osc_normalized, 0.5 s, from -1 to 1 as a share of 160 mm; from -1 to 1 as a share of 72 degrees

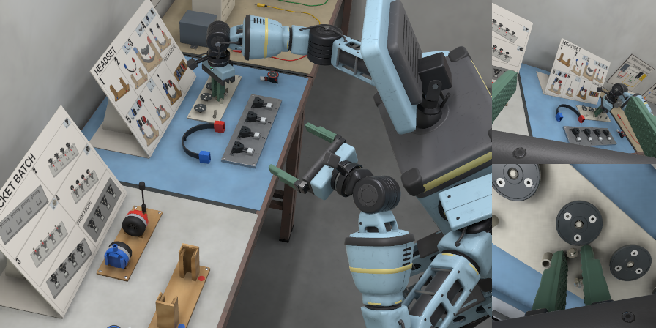R 601 -565 19, 0 1 -100, 53 -85 0, 15. L 479 149 393, 67 -74 -7, -67 -64 36, 110. Base. Camera 684 1286 1350, -7 -75 -66, -100 7 3

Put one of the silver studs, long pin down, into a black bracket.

[0.000, 0.000, 0.021, 0.000, 0.000, 0.000, 0.99, 0.000, 0.000, 0.000, 0.000, 0.000, 0.000, -1.00, 0.000, 0.000, 0.000]
